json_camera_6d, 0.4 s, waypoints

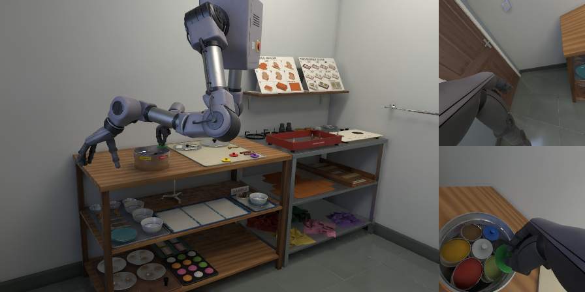R -311 -16 1948, -6 96 28, -68 -24 70, 5, tips 15 37 124, 21 58 126, 5 56 125, -12 42 56, -28 40 51. L -398 58 1218, -3 97 24, 96 9 -26, 96, tips 15 12 123, 26 -105 124, 5 -106 125, -16 -106 122, -40 -102 103. Base. Camera 593, 3 -97 -24
{"right": {"position": [-0.311, -0.016, 1.948], "rotation": [-0.734, 0.148, -0.663, -0.677, -0.239, 0.696], "gripper": 0.005, "thumb": [0.015, 0.037, 0.124], "index": [0.021, 0.058, 0.126], "middle": [0.005, 0.056, 0.125], "ring": [-0.012, 0.042, 0.056], "little": [-0.028, 0.040, 0.051]}, "left": {"position": [-0.398, 0.058, 1.218], "rotation": [0.276, -0.224, 0.935, 0.961, 0.092, -0.261], "gripper": 0.096, "thumb": [0.015, 0.012, 0.123], "index": [0.026, -0.105, 0.124], "middle": [0.005, -0.106, 0.125], "ring": [-0.016, -0.106, 0.122], "little": [-0.040, -0.102, 0.103]}, "base": [0.000, 0.000, 0.000]}

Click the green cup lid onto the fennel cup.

{"right": {"position": [-0.311, 0.000, 1.952], "rotation": [-0.734, 0.141, -0.664, -0.675, -0.257, 0.692], "gripper": 0.000, "thumb": [0.019, 0.062, 0.113], "index": [0.020, 0.042, 0.119], "middle": [0.005, 0.044, 0.119], "ring": [-0.012, 0.042, 0.056], "little": [-0.027, 0.039, 0.052]}, "left": {"position": [-0.397, 0.058, 1.218], "rotation": [0.276, -0.225, 0.934, 0.961, 0.092, -0.262], "gripper": 0.096, "thumb": [0.015, 0.012, 0.123], "index": [0.026, -0.105, 0.124], "middle": [0.005, -0.106, 0.125], "ring": [-0.016, -0.106, 0.122], "little": [-0.040, -0.102, 0.103]}, "base": [0.000, 0.000, 0.000]}
